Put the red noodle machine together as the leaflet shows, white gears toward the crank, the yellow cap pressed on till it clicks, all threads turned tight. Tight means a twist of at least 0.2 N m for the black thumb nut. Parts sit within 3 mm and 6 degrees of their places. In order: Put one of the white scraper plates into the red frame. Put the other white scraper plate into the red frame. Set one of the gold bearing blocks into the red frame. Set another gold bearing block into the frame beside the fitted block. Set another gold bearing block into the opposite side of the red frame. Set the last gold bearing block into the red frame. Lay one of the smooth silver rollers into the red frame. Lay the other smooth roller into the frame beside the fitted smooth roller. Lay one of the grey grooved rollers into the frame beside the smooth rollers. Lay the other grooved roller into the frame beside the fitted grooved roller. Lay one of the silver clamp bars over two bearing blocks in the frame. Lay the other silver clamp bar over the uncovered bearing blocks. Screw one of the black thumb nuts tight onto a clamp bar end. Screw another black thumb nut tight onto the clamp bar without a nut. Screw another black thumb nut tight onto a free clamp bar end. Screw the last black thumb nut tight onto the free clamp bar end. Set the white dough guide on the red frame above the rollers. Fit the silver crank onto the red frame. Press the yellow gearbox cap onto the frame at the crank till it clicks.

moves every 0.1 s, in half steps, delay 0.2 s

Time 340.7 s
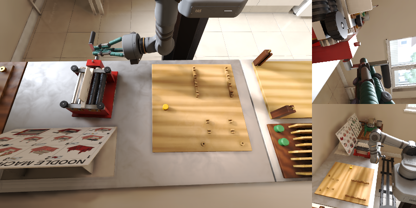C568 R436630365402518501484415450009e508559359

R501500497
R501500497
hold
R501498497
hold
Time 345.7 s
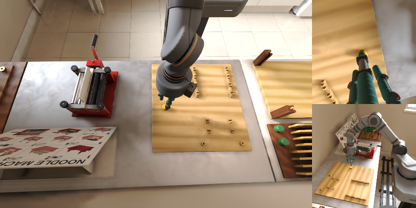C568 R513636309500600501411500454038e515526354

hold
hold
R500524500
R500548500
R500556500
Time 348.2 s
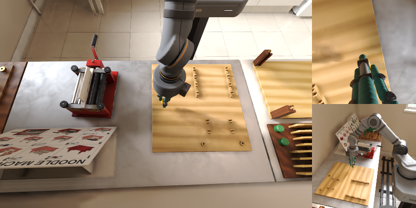C568 R510643315500600499411500454024e513528354

R428470570
R420470561
R413470556
R408470552
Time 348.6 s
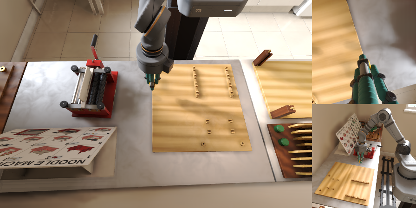C568 R496636331500600499411500454024e505520368

R407468551501500502500
R407468548
R405470544
R405470540
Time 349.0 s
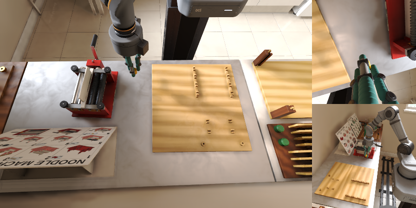C568 R476629343500600499411500454024e495516380

R403470534e457510533
R400472524
R397474512
R398480499
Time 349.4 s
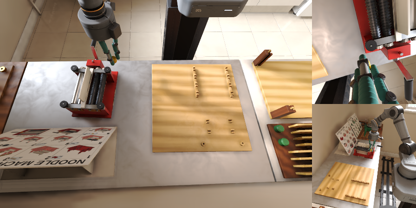C568 R455623351500600500411500454024e486516389

R421500495
R446518496
R473524498
R493520497
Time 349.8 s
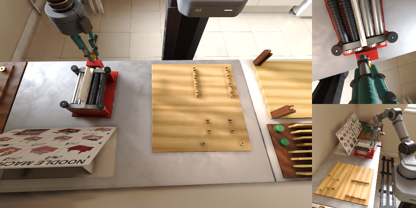C568 R435620351501600500411501454024e475522388

hold
hold
hold
hold
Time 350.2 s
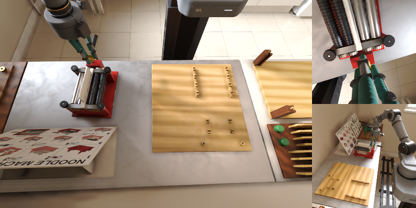C568 R433624351500600500411500454024e472525387

R503504505
R506506506499502498500
R505508504
R501512502
R500516500
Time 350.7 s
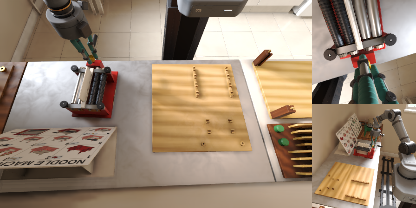C568 R434624352500600499411500454024e472525388

R500516500
R501514502
R500512500
hold
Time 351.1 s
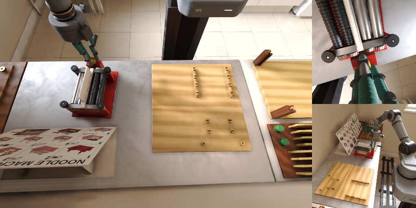C568 R434628352500600499411500454024e472526387

hold
R500510500
R500516500
R500522500
R501524502
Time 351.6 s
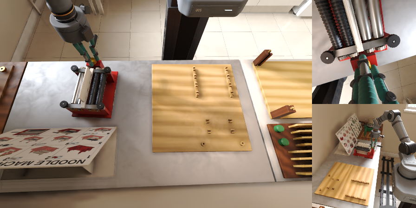C568 R434628352500600499411500454024e471526387

R501526502
hold
hold
hold
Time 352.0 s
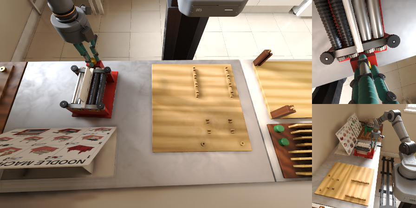C568 R434629352499600498411499455025e471526387

R501508502
R501498502
R501496502
hold
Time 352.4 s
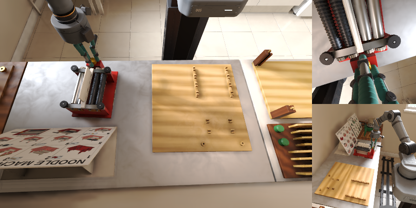C568 R434629352500600499411499455024e471527387

hold
R501494502500500500510
hold
hold
hold
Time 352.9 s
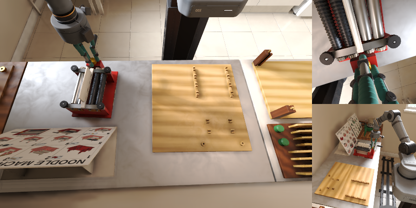C568 R434629352500600499411499455026e472526387

R499488498
R499460498
R501438502
R505432504
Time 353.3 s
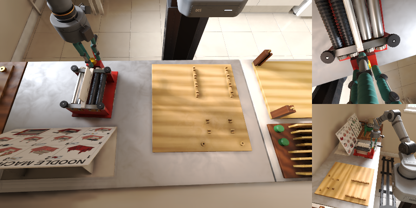C568 R434628352500600499411499455035e472525387

R511428507502500499523
R520420513
R528414523500500500540
R534408528500500500540
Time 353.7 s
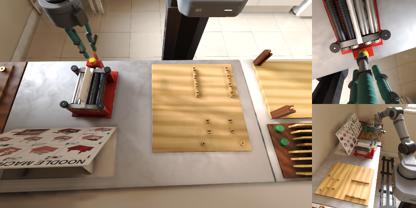C568 R435613353500600499411499455035e476519391

R528428523501500497537
R514468510
R503496501
hold
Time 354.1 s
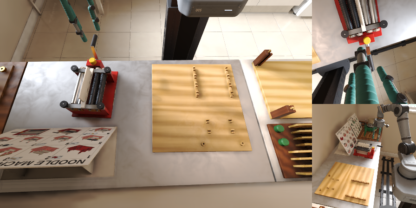C568 R441594358500600498411499455063e485511398

hold
hold
R487524501e487512501
R475546501e475520497
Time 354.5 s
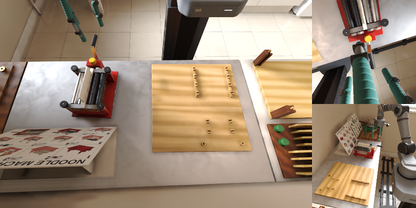C568 R442594358501600499411500455083e485511398

R469554503500500500500e472522494
R469552500e471522492
R472552501
R475552501
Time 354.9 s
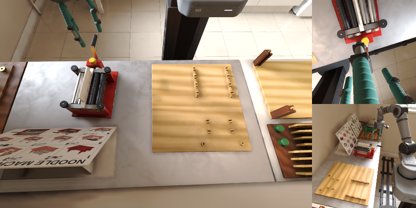C568 R437602358501600499411500454083e480515396

R480552503
R487548501
R494540499
R500530500
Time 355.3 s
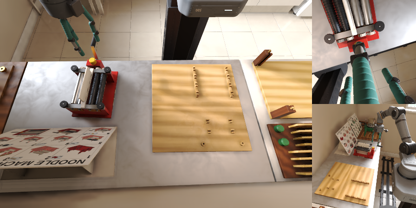C568 R432613359501600499411500454083e474520394

R500516500
hold
hold
hold
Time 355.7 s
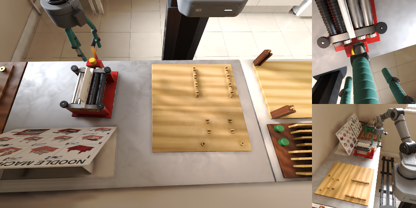C568 R431620358500600499411500454083e472522393

hold
R494500501
R488500500
R487500498
R492500498
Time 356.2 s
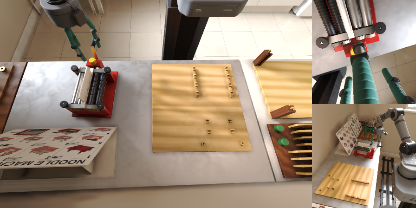C568 R430620359500600499411500455083e472522393

R493500500
R493500500
hold
hold
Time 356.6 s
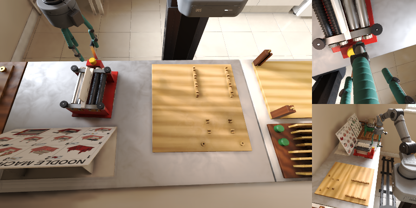C568 R428620358500600499411500454083e471523393

hold
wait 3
R501500502
hold
hold
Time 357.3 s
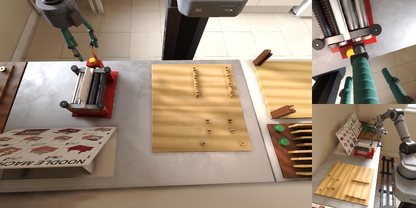C568 R428620358500600499411500454083e470524393

hold
R506488499
R513472499
R518450498
R521432499
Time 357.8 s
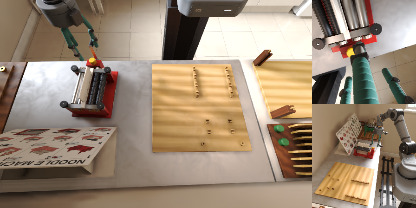C568 R428619359500600499411500455083e471523393

R521424499
R521422499
R521422499
R521428499
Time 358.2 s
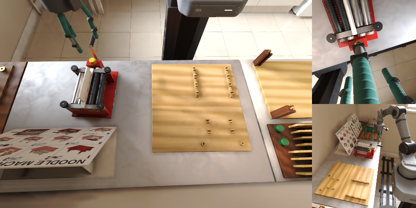C568 R433606358500600498411499454083e477517395

R513458499
R504488500
hold
hold
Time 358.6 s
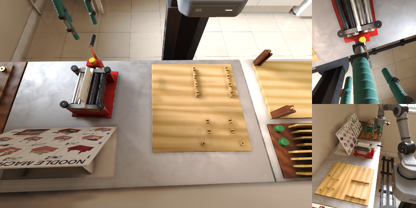C568 R437591358500600498411499454083e482513397

hold
hold
hold
hold
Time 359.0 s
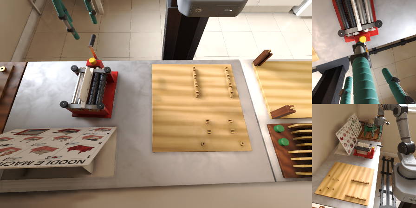C568 R437591358500600499411500454083e482513396

hold
hold
hold
hold
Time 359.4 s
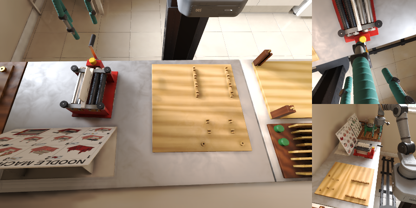C568 R437591358500600499411500454083e482513396

hold
hold
hold
hold
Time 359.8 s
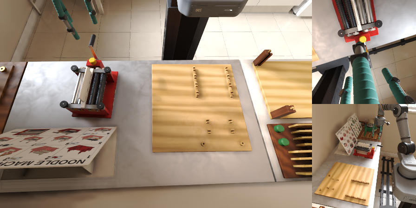C568 R437591358500600499411500454083e482513396

done
